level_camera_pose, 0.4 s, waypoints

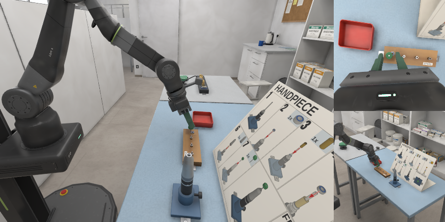R 92 342 579, 41 91 -1, 7 -4 -100, 36. Camera 1254, 0 45 89, 100 0 0
R523585395541591499507496400036

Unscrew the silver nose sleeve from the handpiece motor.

R521567384532594489477496403040
